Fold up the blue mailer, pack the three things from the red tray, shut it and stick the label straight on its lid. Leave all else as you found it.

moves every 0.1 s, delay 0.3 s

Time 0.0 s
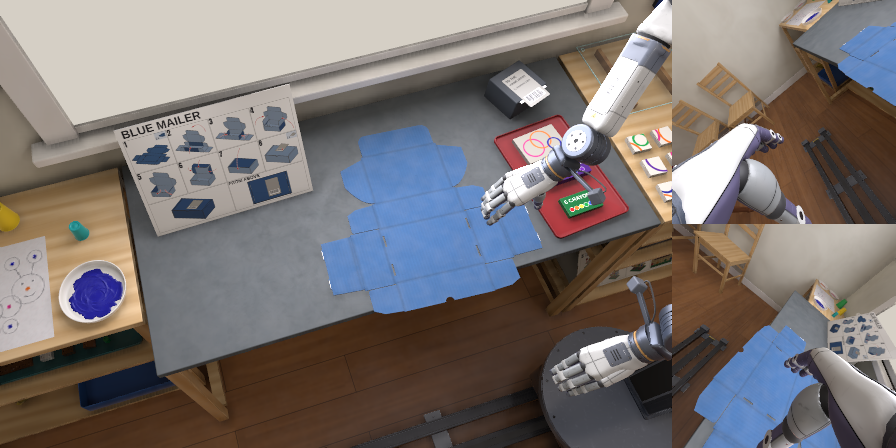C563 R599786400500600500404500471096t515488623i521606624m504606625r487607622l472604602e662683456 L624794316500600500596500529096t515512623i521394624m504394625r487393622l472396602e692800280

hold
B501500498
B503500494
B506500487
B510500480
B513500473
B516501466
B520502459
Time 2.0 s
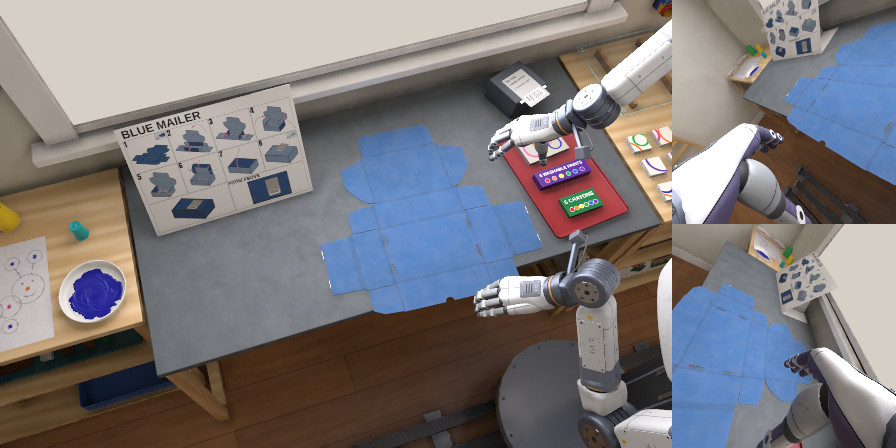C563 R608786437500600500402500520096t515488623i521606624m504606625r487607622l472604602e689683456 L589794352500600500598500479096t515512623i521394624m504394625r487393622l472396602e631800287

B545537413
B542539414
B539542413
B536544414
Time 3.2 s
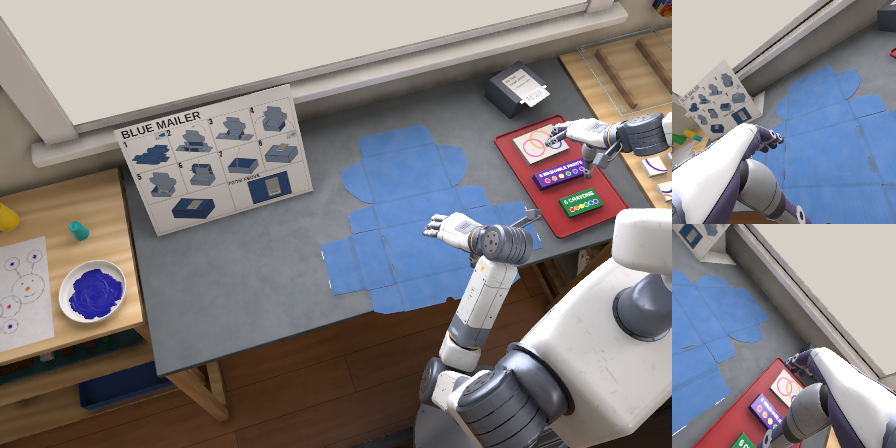C563 R638786435500600500442500581096t515488623i521606624m504606625r487607622l472604602e711683394 L567794385500600500558500419096t515512623i521394624m504394625r487393622l472396602e554800309

B505529446
B504525451
B502522457
B501518463
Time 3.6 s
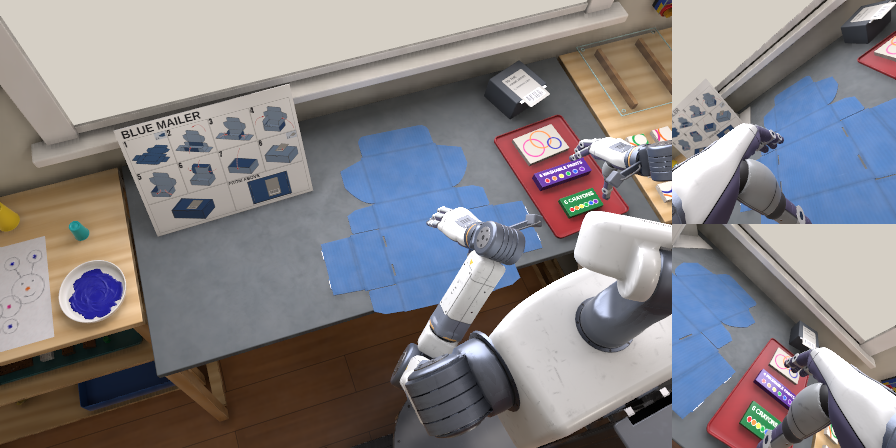C563 R648786422500600500459500591096t515488623i521606624m504606625r487607622l472604602e712683368 L569794387500600500541500409096t515512623i521394624m504394625r487393622l472396602e542800315

B500515470
B500511477
B500508483
B500505490
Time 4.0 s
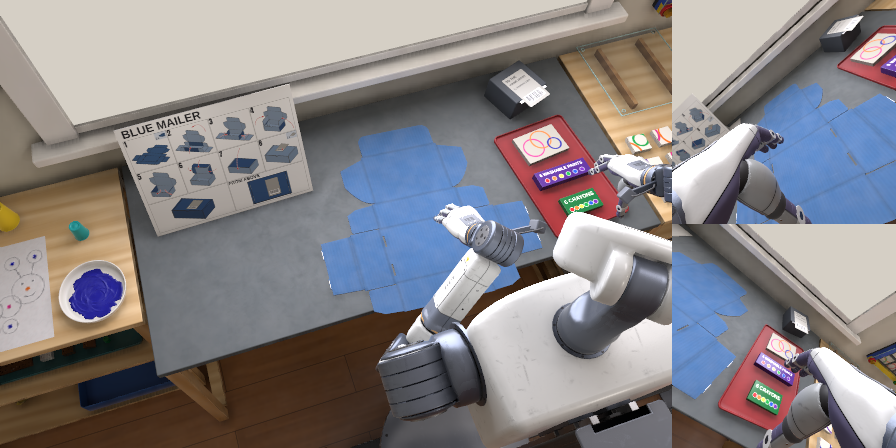C563 R655786412500600500471500596096t515488623i521606624m504606625r487607622l472604602e711683350 L571794387500600500529500404096t515512623i521394624m504394625r487393622l472396602e535800320

hold
hold
hold
hold
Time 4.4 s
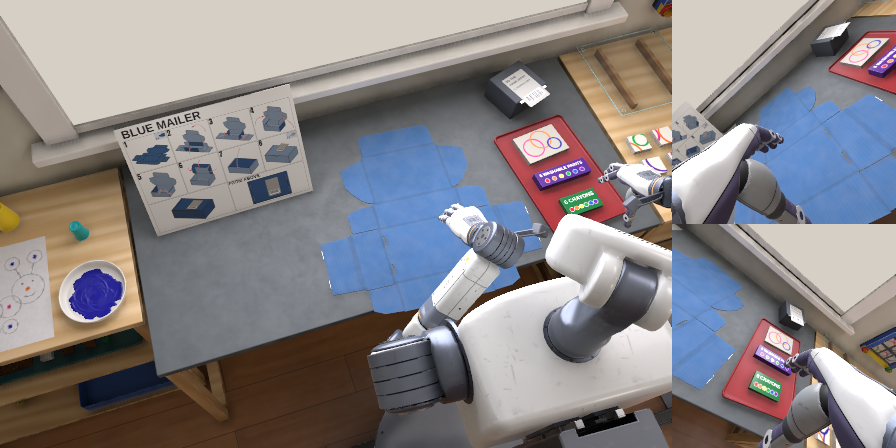C563 R658786407500600500476500597096t515488623i521606624m504606625r487607622l472604602e710683342 L573794387500600500524500403096t515512623i521394624m504394625r487393622l472396602e533800321

R488508498502496501500t500508501i500493501m500492500r500492500l500494503 L495503504500505500500e485500504
R474517496504493503500t500512501i500488501m500488500r500488500l500491505 L490506508500511499500e470499507
R462526494506489505500t500512501i500486501m500488500r500488500 L484510513499515499500e463499505
R456530493507487506500t500512500i500489500m500488500r500488500l501494503 L482511515499518498500e464498501
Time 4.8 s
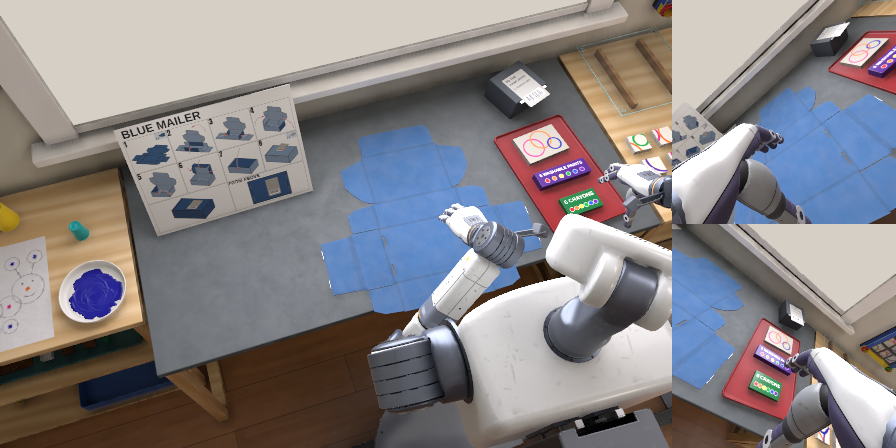C563 R658786407500600500476500597096t515488623i521605624m504606625r487607622l472604602e710683343 L573794387500600500523500403096t515512623i521394624m504394625r487393622l472396602e533800321

R453531491508486506500t500512500i500489500m500488500r500488500l501492503 L481512515499519498500e461496500
R452530489509486506500t500513500i500489500m500488500r500488500l501490502 L481511514500520498500e461495500
R451527486509485506500t500512500i500489500m500488500r500488500l500489501 L480511515500520498500
R450523483509484507500t500504500i500499500m500499500r500495500l500492500 L480512515499520498500
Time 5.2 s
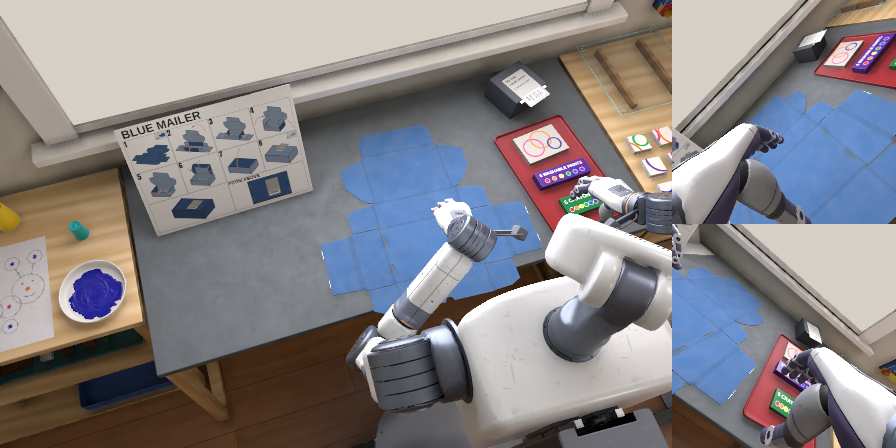C563 R642797405492599508461490591071t515503624i521589626m504591625r488591622l472595607e716703345 L567798392502600499501499400096t515512623i521394624m504394625r487393622l472396602e520800323

R451518479509484507500t501516498i500492499m500496499r500495500l499493500 L481512515499519498500
R451515476509484507500t500502500i500496500m500496500r500497500l500495500 L481512515500519498500
R450513473509484507500t500502500m500495500 L480511515500520498500
R451512473510484507500t500503500i500497500m500499500 L480512515500520499500
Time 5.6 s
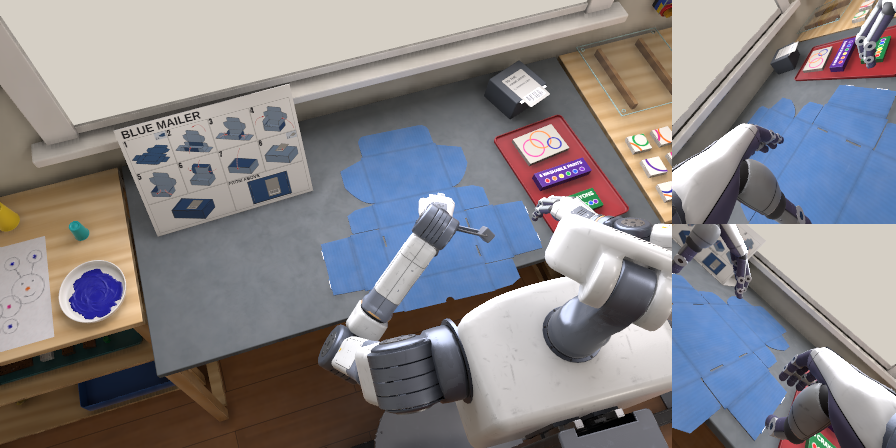C563 R621807400481597518444475579050t515515624i521580626m504580625r488579622l473582609e717731346 L559802398503600497473498404096t515512623i521394624m504394625r487393622l472396602e506797323

R452512472510484507500t500498500i500501500m500499500 L480511516499519498500
R456515470509485508500i500501500 L481512515499519498500
R469522465508488508500 L481511516499520498500
R484529461507492508500 L481512515500520498500
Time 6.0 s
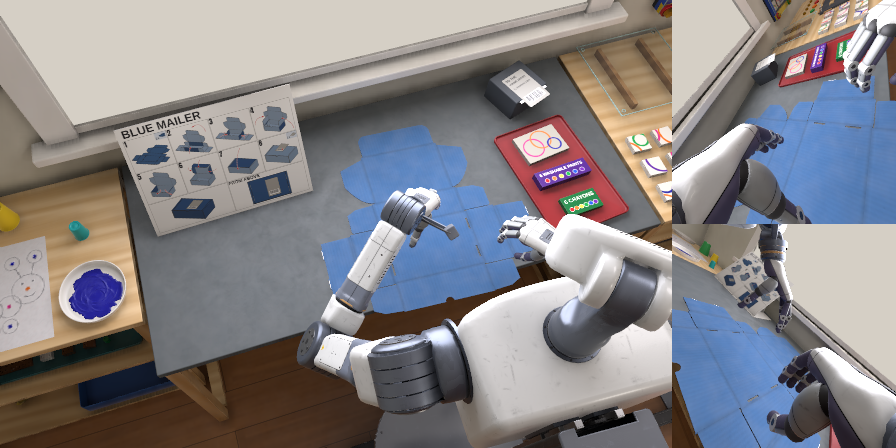C563 R601812389467591525432459560038t515522624i521574625m504576625r488576622l473578609e711752343 L551807404504600496448498415096t515512623i521394624m504394625r487393622l472396602e495793325

R497529464505496507500 L481511515500519498500
R504525472503499505500 L481512514500519499500
R506515484 L481511515500520499500
L481512516499520499500
